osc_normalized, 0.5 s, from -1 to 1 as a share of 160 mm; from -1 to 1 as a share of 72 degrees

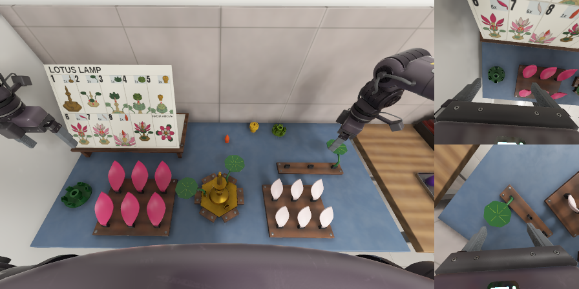R 513 -444 122, 0 1 -100, -77 64 0, 88. L 416 473 231, 0 0 -100, 0 -100 0, 110. Base. Head 0 54. Camera 128 0 627, 58 0 -81, 0 -100 0

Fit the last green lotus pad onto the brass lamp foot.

[0.035, -0.173, -0.306, -0.002, 0.003, -0.255, -0.60, 0.001, -0.002, 0.001, 0.000, 0.000, 0.000, -1.00, 0.000, 0.000, 0.000, 0.000, 0.000]
